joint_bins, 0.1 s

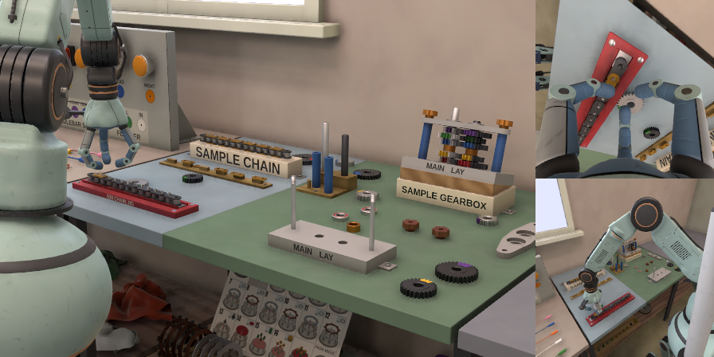R joints -39 35 103 -9 36 47, 368 322 47, 0 1 -100, 100 -1 0, 31, tips 0 -24 133, 20 12 133, -20 12 132. Torso joints 258. Base. Camera -635 -969 480, 73 62 -28, 64 -77 -1

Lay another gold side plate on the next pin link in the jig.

131 129 122 130 133 124 56 128 128 128 128 128 128 128 128 128 128 128 128 128
